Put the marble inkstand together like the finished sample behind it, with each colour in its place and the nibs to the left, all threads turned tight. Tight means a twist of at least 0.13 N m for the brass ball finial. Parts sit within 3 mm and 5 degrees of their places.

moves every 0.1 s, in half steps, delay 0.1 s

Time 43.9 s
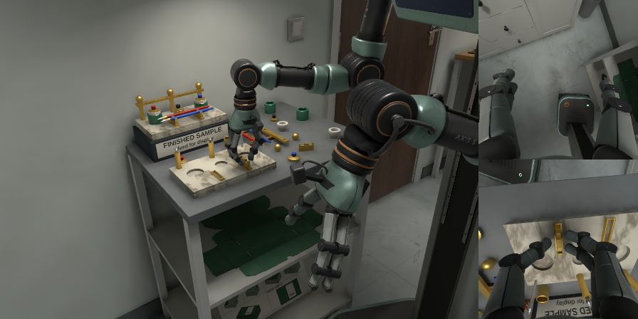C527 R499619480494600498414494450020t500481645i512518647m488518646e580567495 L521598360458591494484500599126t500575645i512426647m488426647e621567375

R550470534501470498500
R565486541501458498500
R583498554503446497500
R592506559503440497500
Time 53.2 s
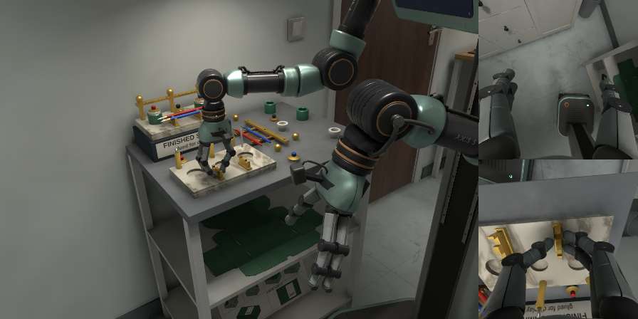C527 R479621469497600498414497449014t500484645i512515647m488515646e560561484 L521598360458591494484500599126t500575645i512426647m488426647e621567375

R503494500t500495500i500504500m500504500
R502478501i500505500m500505500
R503460505500498500500
R505450522500488500500
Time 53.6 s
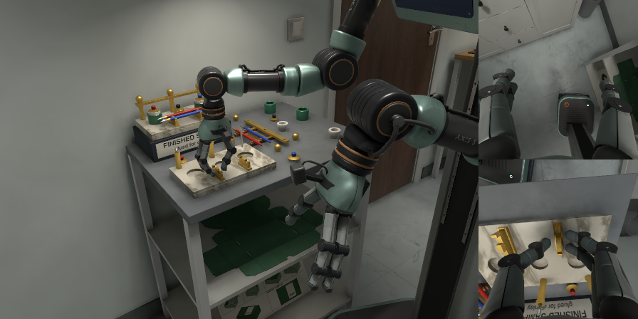C527 R479619469497600498414496449023t500479645i512520647m488519646e560561484 L521598360458591494484500599126t500575645i512426647m488426647e621567375

R508452543501478498500
R512458573501464498500
R516464597501452498500
R517468616500442500500
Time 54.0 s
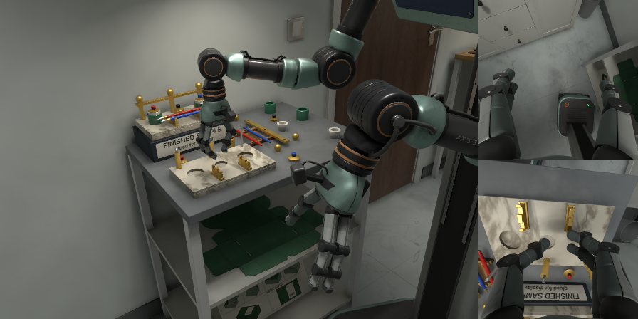C527 R481610479498600498425497434026t500478645i512521647m488521647e560562490 L521598360458591494484500599126t500575645i512426647m488426647e621567375

R518468628500438500500
R517474632501438498500
R514478629501438498500
R510484628501440498500
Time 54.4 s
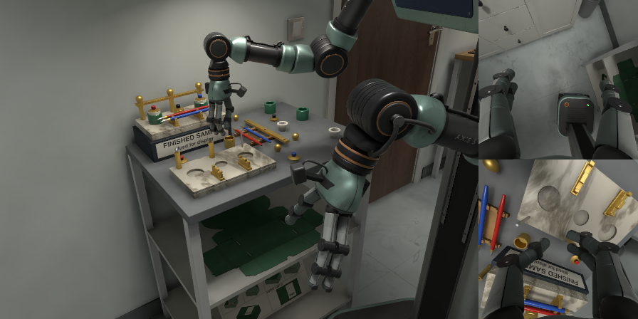C527 R484604505499600498460498408026t500478645i512521647m488521647e562560513 L521598360458591494484500599126t500575645i512426647m488426647e621567375

R507486629501442498500
R507488631502442501500
R506488633502442501500
R508490634502440501500
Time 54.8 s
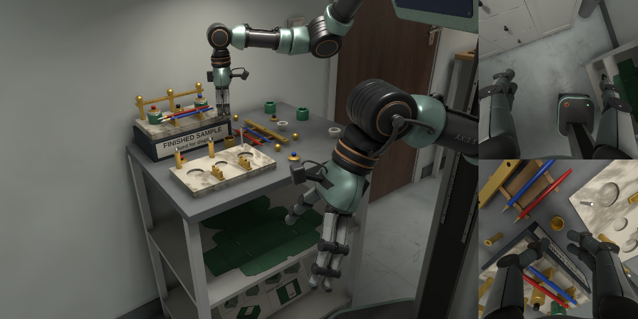C527 R485602532500600498500498400026t500478645i512521647m488521647e564550535 L521598360458591494484500599126t500575645i512426647m488426647e621567375

R505496632502442501500
R498512624502446501500
R490526614502452501500
R483540595502462501500
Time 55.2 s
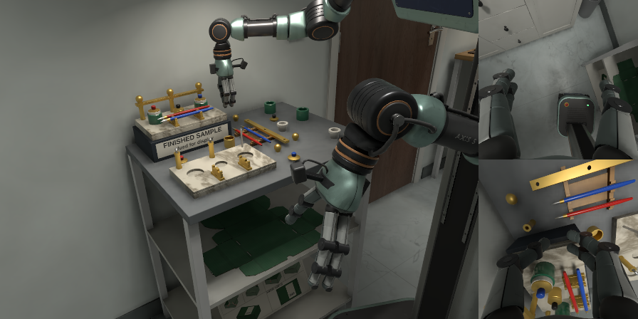C527 R485603558500600499538499408026t500478645i512521647m488521647e564540547 L521598360458591494484500599126t500575645i512426647m488426647e621567375

R478546576502472501500
R483544546503484500500
R488536524504490501500
R494520508
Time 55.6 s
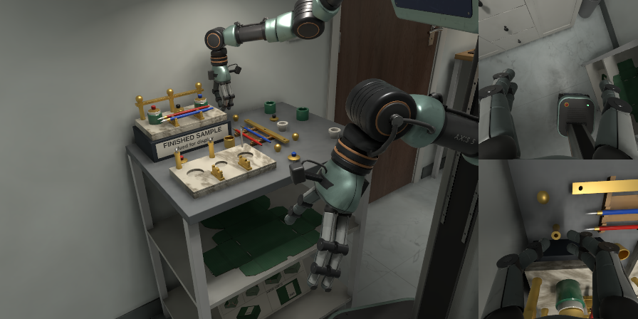C527 R481612572501600499553499415026t500478645i512521647m488521647e554537544 L521598360459591494484500599126t500575645i512426647m488426647e621567375

R500506500
hold
hold
hold
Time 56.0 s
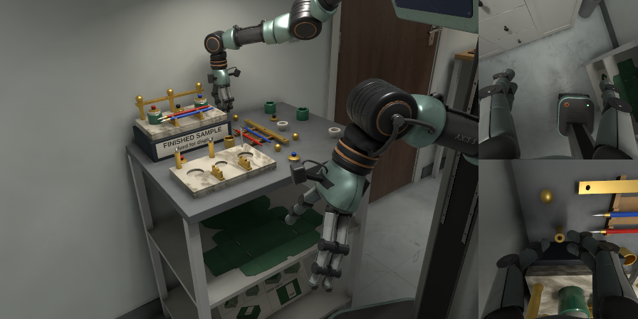C527 R480614573500600500555500416026t500478645i512521647m488521647e551537542 L521598360458591494484500599126t500575645i512426647m488426647e621567375

hold
R501496496
hold
hold
hold
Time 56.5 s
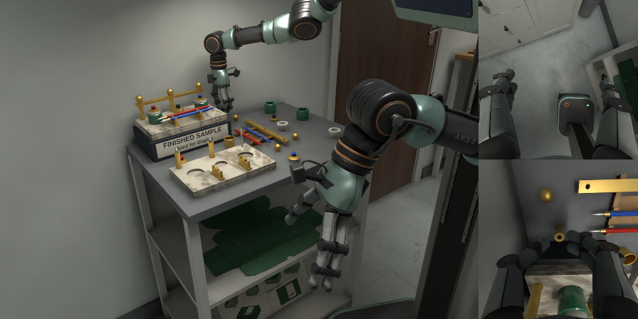C527 R480614573500600500555500416026t500478645i512521647m488521647e551537542 L521598360458591494484500599126t500575645i512426647m488426647e621567375

R503512497
R503528497t500504500i500496500m500496500
R501534496i500495500m500495500
R501526498500500500500t500505500i500495500
R501514498t500505500i500495500m500495500
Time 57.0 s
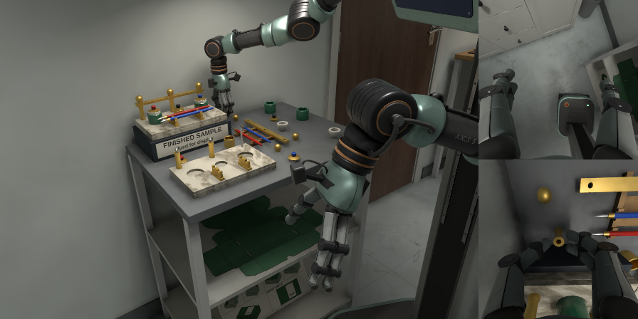C527 R480619573500600500555500416021t500481645i512519647m488519647e549537539 L521598360458591494484500599126t500575645i512426647m488426647e621567375

Rt500504500i500495500m500495500
Rt500504500i500495500m500495500
Rt500504500i500495500m500495500
Rt500505500i500495500m500495500
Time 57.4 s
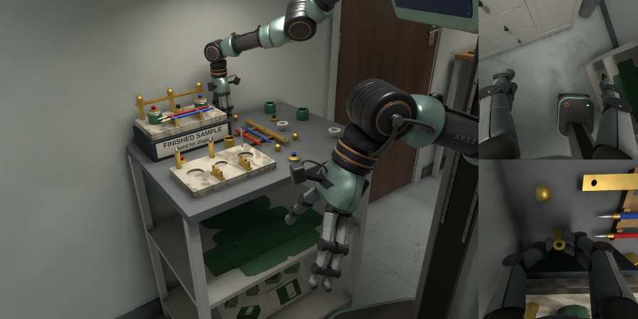C527 R480621573500600500555500416011t500486645i512513647m488513647e547537538 L521598360458591494484500599126t500575645i512426647m488426647e621567375

Rt500505500i500494500m500495500
Rt500501500i500499500m500499500
Rt500505498i500496498m500496498
Rt500510495i500492496m500493496
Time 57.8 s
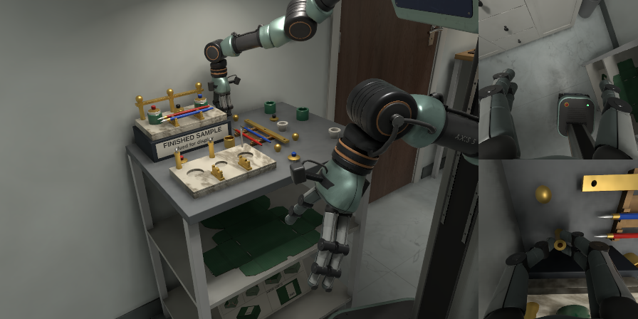C527 R480621573500600500555500416005t500488646i512510648m488510647e547537538 L521598360458591494484500599126t500575645i512426647m488426647e621567375

Rt500513493i500489495m500490495
Rm500492496
Ri500489495m500492497
Rt500511495m500494498
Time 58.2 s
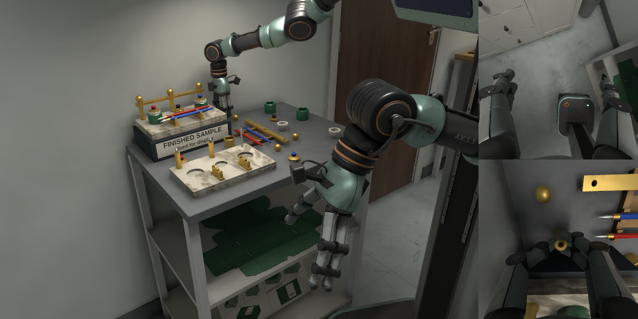C527 R480621573500600500555500416001t500490644i512510647m488507645e547537538 L521598360458591494484500599126t500575645i512426647m488426647e621567375

R504494498i500488495
R505478497
R508462494500502500500
R520450480500508500500
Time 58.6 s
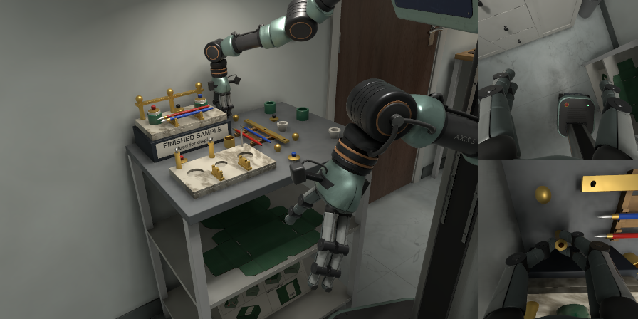C527 R480621573500600500555500416001t500490644i512510647m488507645e548537539 L521598360458591494484500599126t500575645i512426647m488426647e621567375

R532448462498516499500
R540446437497526500500
R541446417496534499500
R541448398496538499500
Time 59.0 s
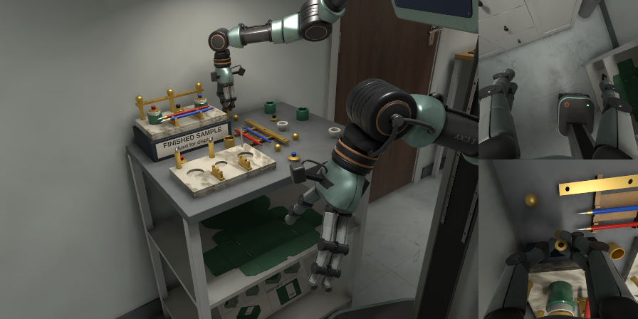C527 R484612568500600500548500412001t500490644i512510647m488507645e562539546 L521598360459591494484500599126t500575645i512426647m488426647e621567375

R537450393496542499500
R531456388496544499500
R525462383496546499500
R521470382496546499500
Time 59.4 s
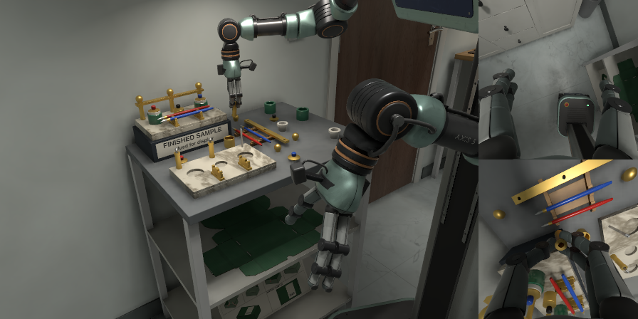C527 R493601545500600498519498402001t500490644i512510647m488507645e572539551 L521598360458591494484500599126t500575645i512426647m488426647e621567375

R517476389496544499500
R513482404497538500500
R511488418497530500500
R509500442497520500500
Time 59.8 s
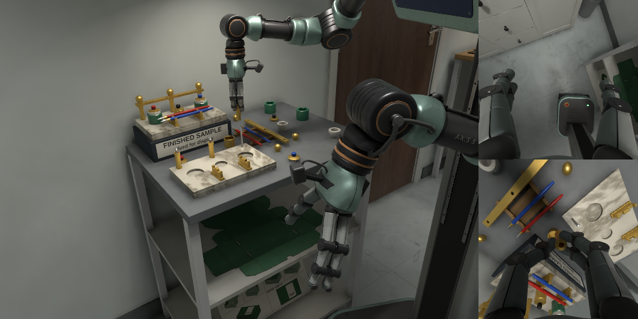C527 R496596523499600496489496401001t500490644i512510647m488507645e573547543 L521598360459591494484500599126t500575645i512426647m488426647e621567375

R508508460497514500500
R505508481
hold
hold
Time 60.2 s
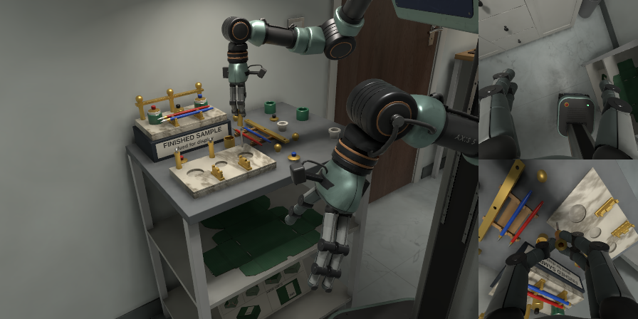C527 R497597514499600495478494403001t500490644i512510647m488507645e574553537 L521598360458591494484500599126t500575645i512426647m488426647e621567375

hold
Ri500487494m500495498
R501498498500502500500
R502498501
hold
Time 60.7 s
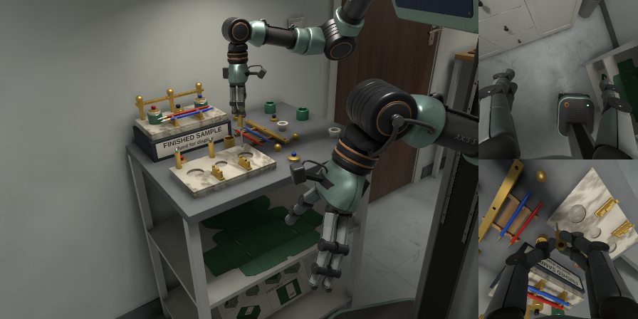C527 R497597514499600494477494403001t500490644i512510647m488507645e574553537 L521598360458591494484500599126t500575645i512426647m488426647e621567375

hold
hold
R501500498498498493500
R500502500497498485500
R500502500
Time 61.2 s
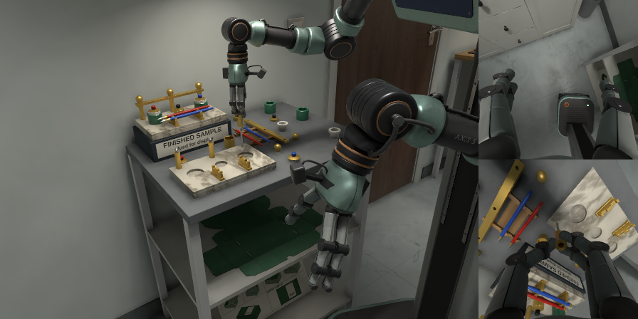C527 R497598514500600494477494403001t500490644i512510647m488507645e573553536 L521598360458591494484500599126t500575645i512426647m488426647e621567375

R500504500500500494500
R503506500
R504506501
R506506500t500511496m500496499
